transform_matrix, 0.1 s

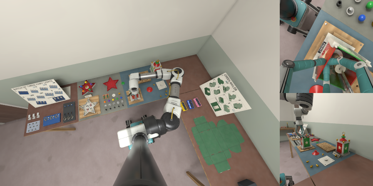R 395 -66 155, 5 0 -100, 100 -1 5, 0, tips 0 -7 198, 4 3 199, -4 3 199. Base. Camera 37 -23 1147, 35 -10 -93, -28 -96 0
matrix: 0.010 0.999 0.053 0.395 1.000 -0.010 0.003 -0.066 0.004 0.053 -0.999 0.155; gripper: 0.000; thumb: 0.000 -0.007 0.198; index: 0.004 0.003 0.199; middle: -0.004 0.003 0.199
base: 0.000 0.000 0.000

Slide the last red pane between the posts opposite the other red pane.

matrix: 0.010 0.998 0.054 0.395 1.000 -0.010 0.005 -0.066 0.005 0.054 -0.999 0.143; gripper: 0.022; thumb: 0.000 0.010 0.191; index: -0.018 -0.011 0.187; middle: 0.018 -0.011 0.187
